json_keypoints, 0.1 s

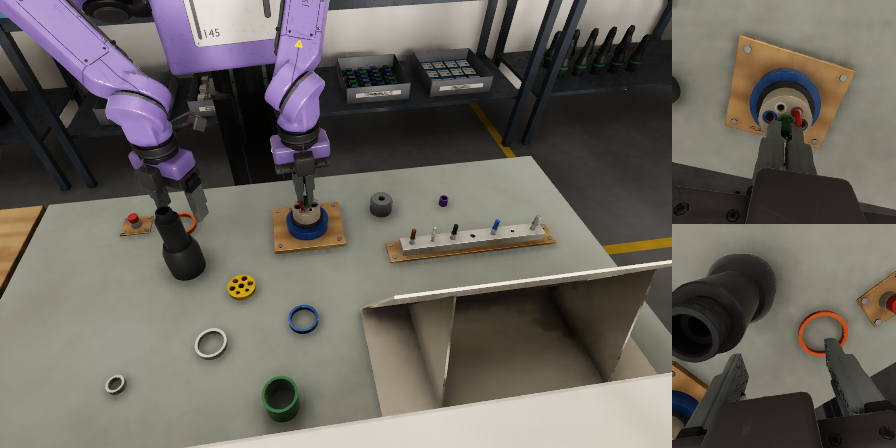R 456 -165 91, 0 0 -100, -58 -82 0, 74. L 476 62 91, 0 0 -100, 0 -100 0, 7. Base. Camera 1044 -5 601, -67 15 -72, 23 97 -2
{"right": {"points": [455.6, -165.3, 211.3, 482.8, -126.7, 91.4, 428.6, -203.5, 91.2]}, "left": {"points": [476.2, 61.8, 210.6, 476.2, 48.0, 90.6, 476.2, 75.2, 90.6]}, "base": [0.0, 0.0, 0.000]}

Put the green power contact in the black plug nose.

{"right": {"points": [455.9, -165.3, 211.1, 483.1, -126.7, 91.2, 428.9, -203.6, 91.0]}, "left": {"points": [476.3, 61.8, 210.4, 476.4, 39.4, 90.5, 476.3, 83.6, 90.4]}, "base": [0.1, 0.0, 0.000]}
